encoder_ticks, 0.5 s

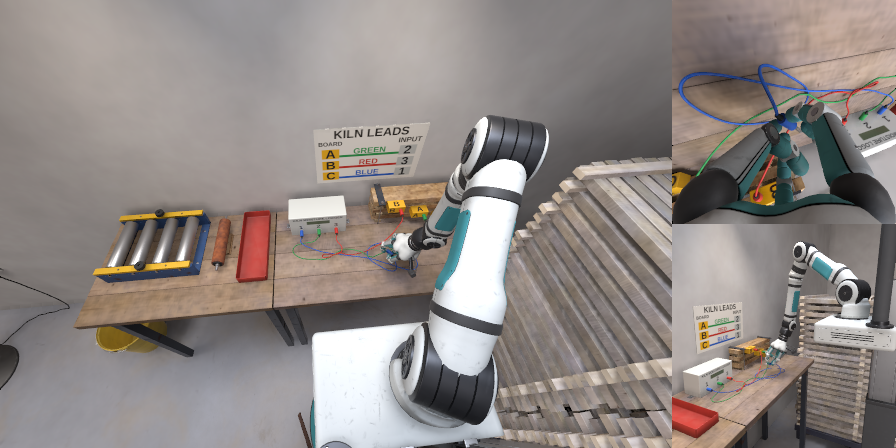R joints 23 50 119 -94 -23 40, 508 -86 83, 29 30 -91, 78 48 40, 44, tips 0 28 100, 13 -1 145, 18 25 147, -18 25 147, -12 -1 144. Torso joints 857. Base. Camera 16 179 975, 59 -6 -81, -10 -100 0
2314,2615,3407,976,1784,2507,44,0,28,100,13,-1,145,18,25,147,-18,25,147,-12,-1,144,857,0,0,2048

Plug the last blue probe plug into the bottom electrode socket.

2456,2636,3338,888,1809,2684,44,0,27,99,-1,0,137,18,25,147,-17,25,147,1,0,137,857,0,0,2048
